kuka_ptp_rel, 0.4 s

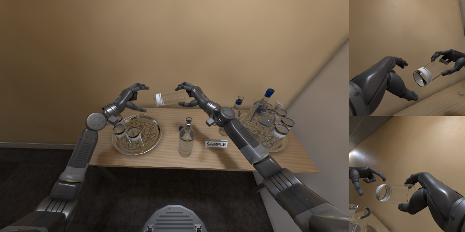R joints 32 25 -34 87 135 -22 -75, 568 -26 301, 41 83 -38, 46 17 87, 56, tips 15 11 125, 24 81 125, 6 82 125, -10 43 56, -22 42 51. L joints 17 25 -9 104 76 -33 -16, 547 139 300, 47 -71 -53, -68 9 -73, 90, tips 15 6 124, 24 -99 126, 6 -100 126, -10 -40 66, -21 -39 60. Torso joints 348. Base. Head 0 47. Camera 76 0 699, 67 0 -74, 0 -100 0

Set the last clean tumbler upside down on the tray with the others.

R: PTP_REL {A1 -5.26, A2 -3.97, A3 5.11, A4 2.57, A5 3.63, A6 1.15, A7 -0.58}
R: GRIP(40.8)
L: PTP_REL {A1 1.50, A2 -4.00, A3 1.89, A4 -5.17, A5 14.80, A6 -0.17, A7 -12.79}
L: GRIP(89.6)
